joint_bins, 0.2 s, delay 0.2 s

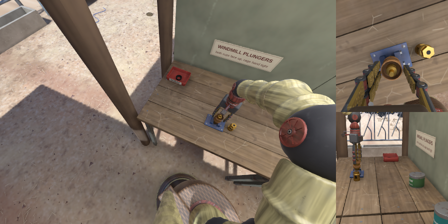R joints -33 13 29 93 0 45 23, 495 303 985, -1 0 -100, 17 -99 0, 56. Torso joints 243. Base. Camera 18 245 1715, 30 36 -88, 76 -65 0

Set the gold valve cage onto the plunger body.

128 125 125 128 128 134 127 115 128 128 128 128
